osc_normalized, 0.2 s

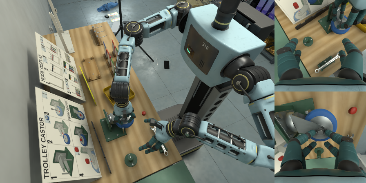R 506 62 906, 1 8 -100, -99 15 0, 22, tips 18 -19 131, 19 19 131, -19 19 131, -19 -19 131. L 449 205 964, 54 -35 -77, -56 -83 0, 112, tips 19 64 131, 19 -64 131, -19 -64 131, -19 64 131. Base. Camera 596 440 1672, -23 -54 -81, -93 38 1

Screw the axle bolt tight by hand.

[-0.036, -0.006, -0.005, 0.009, 0.007, 0.539, 0.60, 0.000, 0.000, 0.000, 0.000, 0.000, 0.000, 0.000, 0.000, 0.000, 0.000, 0.000, 0.000, 0.000, 0.000, 0.000, 0.000, 0.000, 0.000, -1.00, 0.000, 0.000, 0.000, 0.000, 0.000, 0.000, 0.000, 0.000, 0.000, 0.000, 0.000, 0.000, 0.000, 0.000, 0.000]
